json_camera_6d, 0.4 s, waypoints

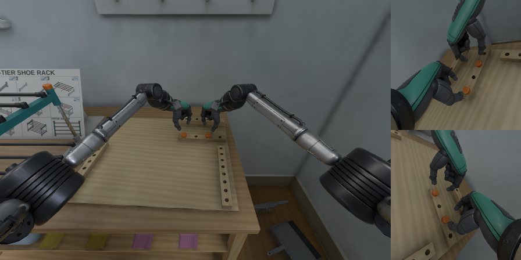R 56 -19 669, -6 75 66, -63 -54 56, 21, tips 15 22 124, 15 72 126, 7 44 74, -10 40 66, -21 39 60. L -48 -23 675, 7 75 66, -65 54 -54, 21, tips 15 -22 124, 15 -72 125, 6 -43 74, -10 -40 66, -22 -39 60. Base. Head 0 27. Camera 470, 0 -80 -60
{"right": {"position": [0.056, -0.019, 0.669], "rotation": [-0.774, 0.380, -0.507, -0.630, -0.543, 0.555], "gripper": 0.021, "thumb": [0.015, 0.022, 0.124], "index": [0.015, 0.072, 0.126], "middle": [0.007, 0.044, 0.074], "ring": [-0.010, 0.040, 0.066], "little": [-0.021, 0.039, 0.060]}, "left": {"position": [-0.048, -0.023, 0.675], "rotation": [0.758, 0.393, -0.521, -0.649, 0.538, -0.538], "gripper": 0.021, "thumb": [0.015, -0.022, 0.124], "index": [0.015, -0.072, 0.125], "middle": [0.006, -0.043, 0.074], "ring": [-0.010, -0.040, 0.066], "little": [-0.022, -0.039, 0.060]}, "base": [0.000, 0.000, 0.000], "head": [0.001, 0.471]}

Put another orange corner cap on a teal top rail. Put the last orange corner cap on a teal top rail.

{"right": {"position": [0.055, 0.006, 0.690], "rotation": [-0.768, 0.384, -0.513, -0.637, -0.539, 0.551], "gripper": 0.018, "thumb": [0.015, 0.025, 0.124], "index": [0.015, 0.068, 0.126], "middle": [0.007, 0.044, 0.074], "ring": [-0.010, 0.040, 0.066], "little": [-0.021, 0.039, 0.059]}, "left": {"position": [-0.050, 0.003, 0.694], "rotation": [0.764, 0.384, -0.519, -0.642, 0.537, -0.547], "gripper": 0.019, "thumb": [0.015, -0.024, 0.124], "index": [0.015, -0.070, 0.125], "middle": [0.006, -0.043, 0.074], "ring": [-0.010, -0.040, 0.066], "little": [-0.021, -0.039, 0.060]}, "base": [0.000, 0.000, 0.000], "head": [0.002, 0.471]}
